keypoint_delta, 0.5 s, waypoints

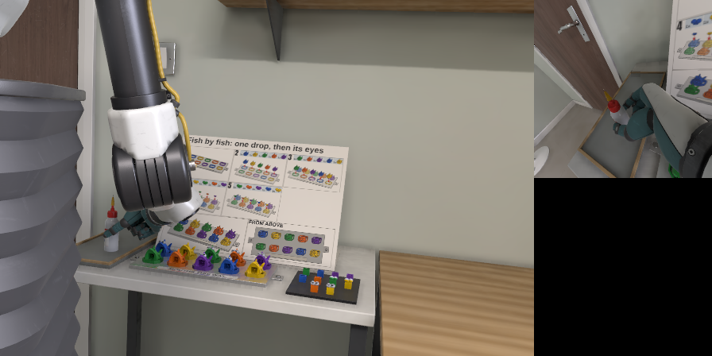R -324 281 1058, -82 57 4, 4 0 100, 15, tips 15 27 125, 15 68 126, 7 45 63, -10 43 56, -22 42 51. Base. Camera 336, 1 13 99, 100 -6 0

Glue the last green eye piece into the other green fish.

R500500500499501485501501515t500489500i500510500m500499506r500498506l500498505 B500500500
